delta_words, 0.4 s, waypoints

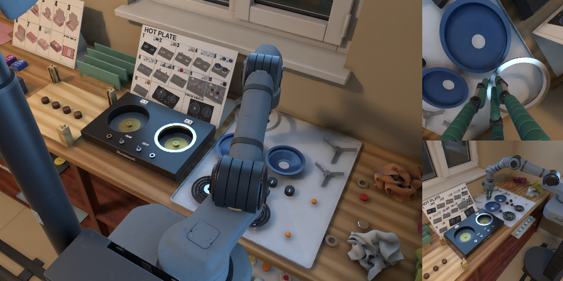R 183 910 987, 3 99 11, -89 -2 46, 20. Base. Camera 982, 0 70 71, 100 -1 0

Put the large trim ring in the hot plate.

R left 62 up 39 near 71 ccw 5 close 9 B500500500
